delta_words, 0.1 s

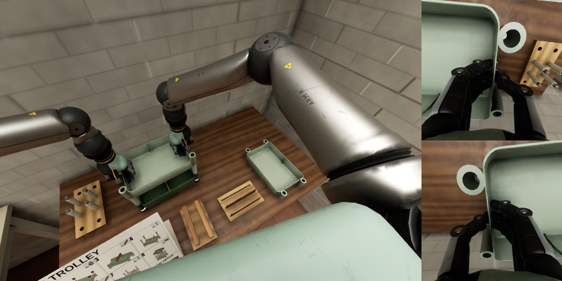R -122 601 419, -1 100 1, -86 0 -52, 0, tips 0 -8 144, 23 5 146, 0 5 146, -23 6 146. L -340 602 286, 0 100 2, -86 1 -52, 0, tips 0 8 144, 23 -6 146, 0 -6 146, -23 -5 146. Base. Camera 830, 0 79 61, 100 0 0

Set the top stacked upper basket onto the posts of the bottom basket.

R down 6 near 1 tipaway 0t500537472i500481490m500475486r500476485 L right 1 down 5 tipaway 0 open 1t500463472i500523487m500523487r500522487 B500500500
